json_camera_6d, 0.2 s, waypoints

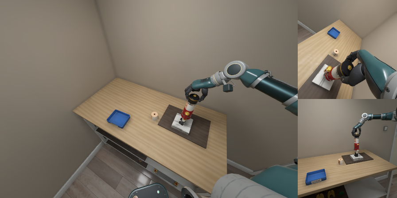R 257 -5 568, 0 70 72, -88 -34 33, 48, tips 13 15 124, 24 77 125, 6 78 125, -10 42 56, -22 42 51. Base. Camera 713, 0 -69 -72
{"arm": {"position": [0.257, -0.005, 0.568], "rotation": [-0.471, 0.633, -0.615, -0.882, -0.336, 0.330], "gripper": 0.048, "thumb": [0.013, 0.015, 0.124], "index": [0.024, 0.077, 0.125], "middle": [0.006, 0.078, 0.125], "ring": [-0.010, 0.042, 0.056], "little": [-0.022, 0.042, 0.051]}, "base": [0.000, 0.000, 0.000]}

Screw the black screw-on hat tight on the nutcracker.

{"arm": {"position": [0.256, -0.004, 0.568], "rotation": [-0.778, 0.449, -0.439, -0.628, -0.559, 0.542], "gripper": 0.033, "thumb": [0.018, 0.037, 0.120], "index": [0.023, 0.068, 0.124], "middle": [0.006, 0.070, 0.124], "ring": [-0.010, 0.044, 0.056], "little": [-0.022, 0.042, 0.051]}, "base": [0.000, 0.000, 0.000]}
